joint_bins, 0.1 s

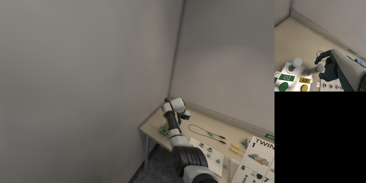R joints 56 -7 39 -33 -74 56, 686 -231 153, -1 1 -100, 67 -74 -2, 7, tips -2 31 124, 32 60 125, 7 45 69, -10 42 62, -22 41 56. Torso joints 439. Base. Camera 84 10 719, 86 12 -49, 14 -99 0

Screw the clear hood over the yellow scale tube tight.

128 128 128 128 128 128 0 131 132 127 126 124 126 128 128 128 128 128 128 128 128 128 128 128 128 128
